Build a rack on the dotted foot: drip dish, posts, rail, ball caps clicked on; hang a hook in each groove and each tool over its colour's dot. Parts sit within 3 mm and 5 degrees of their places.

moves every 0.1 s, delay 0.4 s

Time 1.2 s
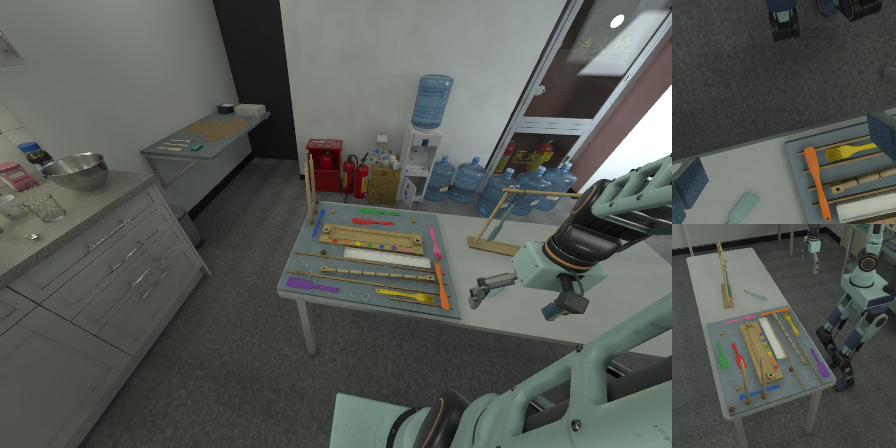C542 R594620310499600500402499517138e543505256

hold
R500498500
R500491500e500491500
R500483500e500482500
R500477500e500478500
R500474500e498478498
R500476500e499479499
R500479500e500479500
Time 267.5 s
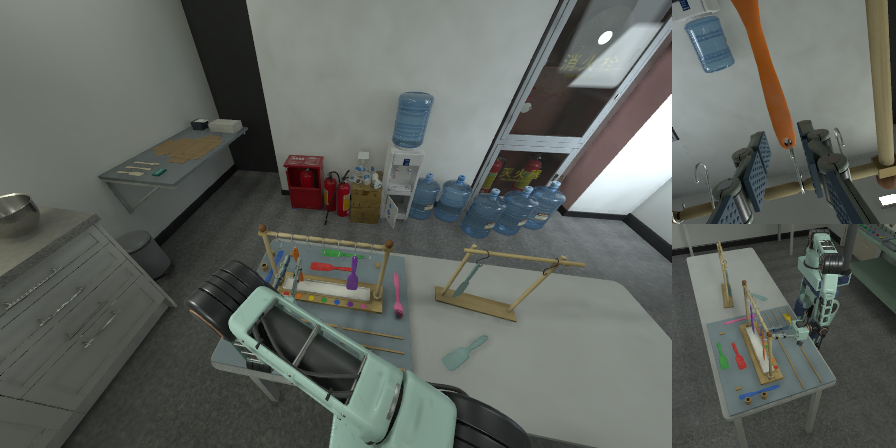C542 R464655368516483597401498516030e461580294

R512450511485498520500
R523459518484500521500
R533474526484501521500
R540487532484503520500
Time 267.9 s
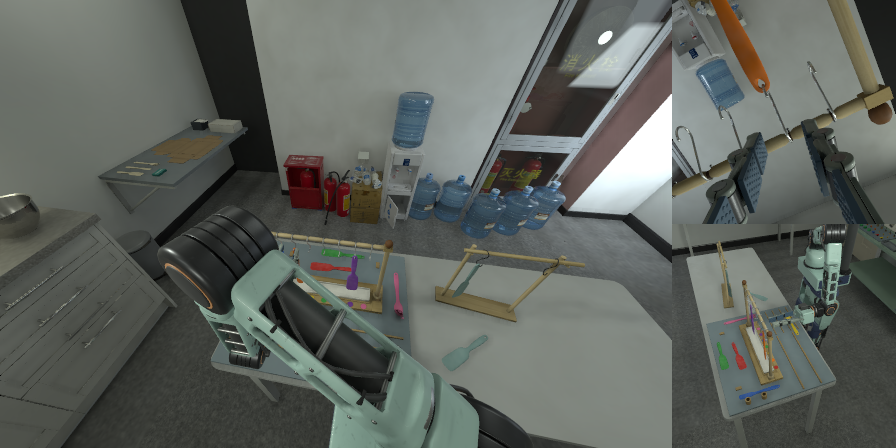C542 R464635365514503599404478514037e473547290

R545495535484504518500
R545499535485504516500
R545501535485504516500
R544502535485504516500
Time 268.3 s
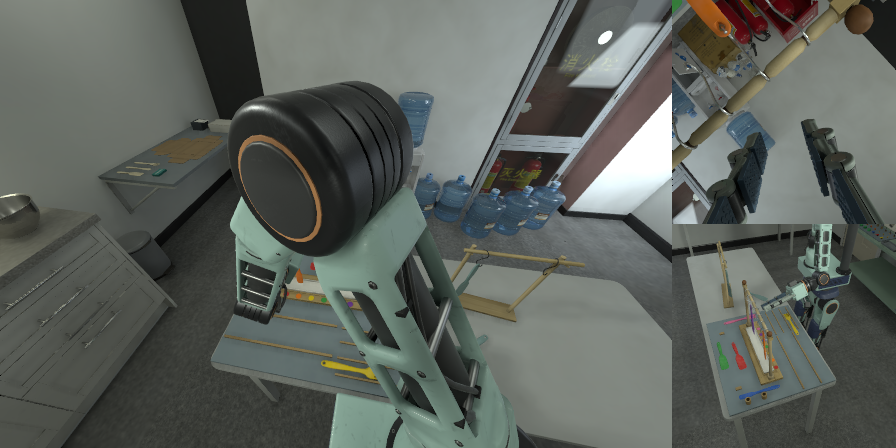C542 R473618372507530595415453521037e503519285

R544504535484504517500
R543509533483505517500
R538522530482507517500
R528535526481508517500
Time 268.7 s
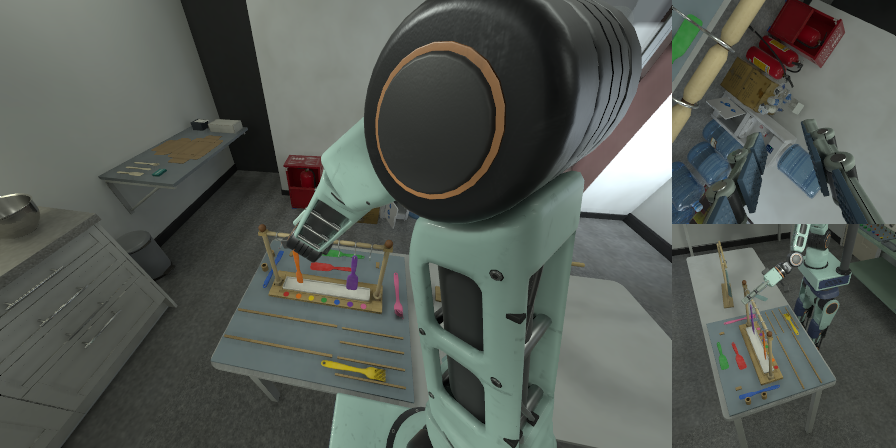C542 R493617388502553585431439539037e521512282

R514546517481509515500
R507553510481510512500
R503557505482510511500
R501559504483510510500
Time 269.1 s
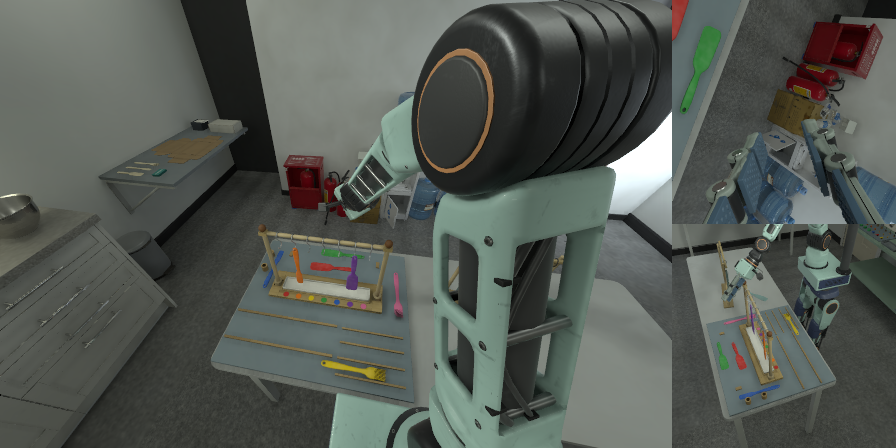C542 R511622402492572569452436561037e526514289

R501558502483511509500
R500557500483511509500
R499557496483511508500
R498557493482511506500
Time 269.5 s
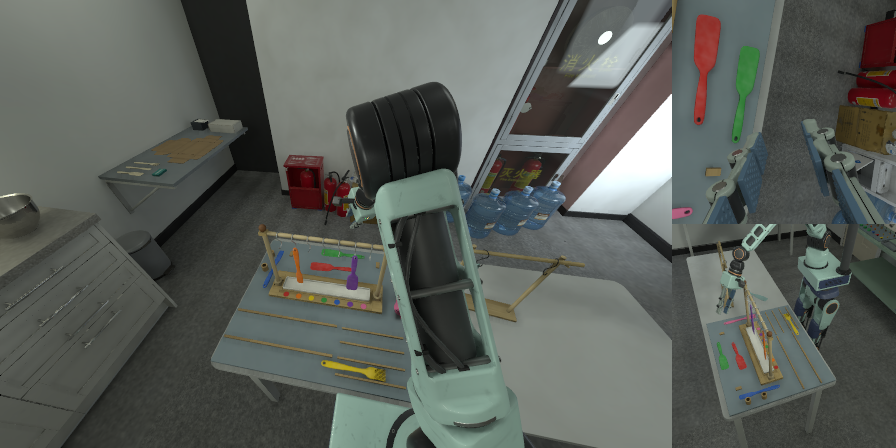C542 R515644408484587548474450583037e516528308

R498555490483511505500
R498550489484510505500
R499539490488508504500
R499525494492505502500
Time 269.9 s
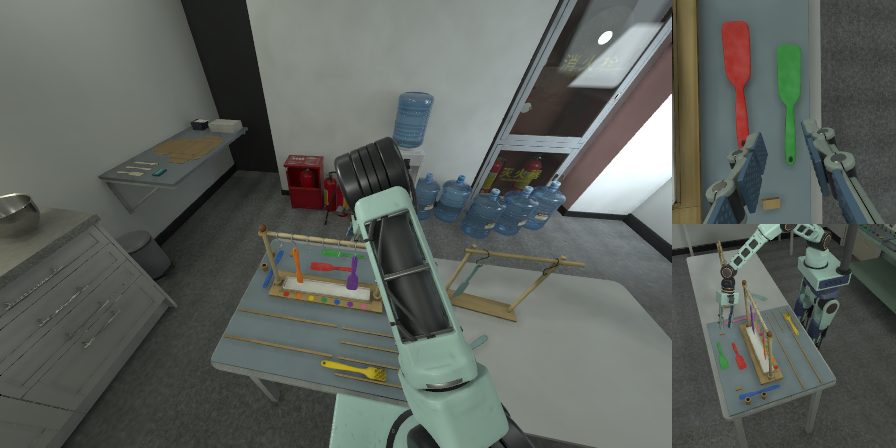C542 R515669408478594526495472596037e514548324

R499512497496503501500
hold
hold
hold
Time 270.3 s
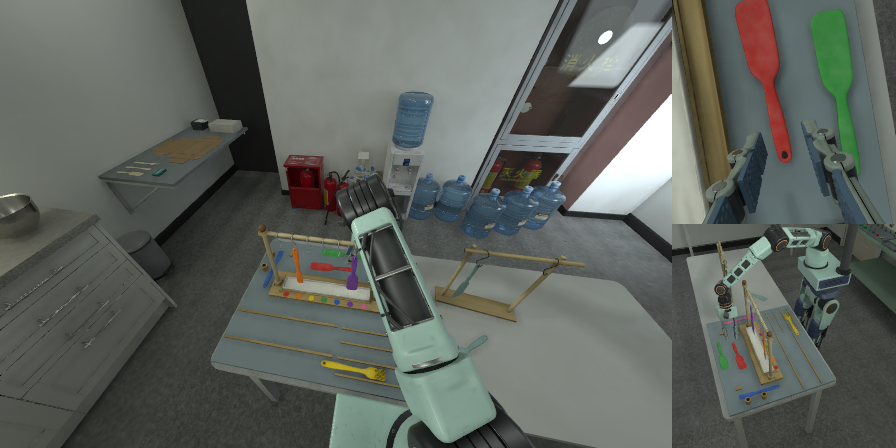C542 R515691404474596506510497599037e515568334

hold
hold
hold
R498509500
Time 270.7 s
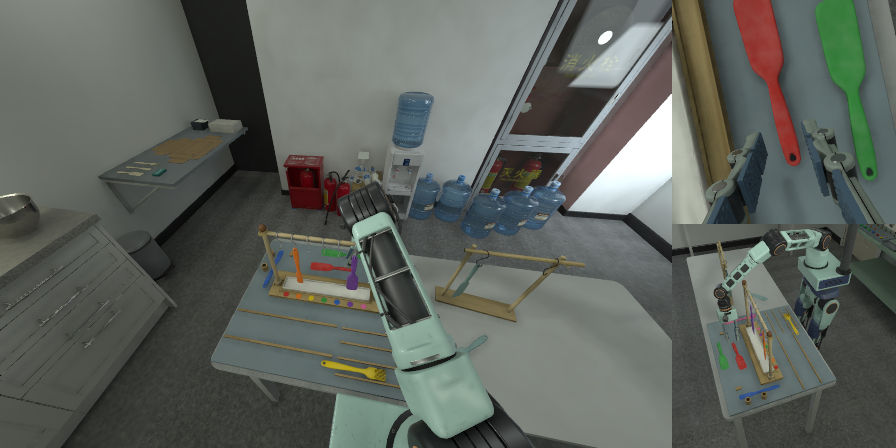C542 R514694403473596503513500599037e516571336

R495519500500499500500
R495521500
R496517500
R496513500
R497510501
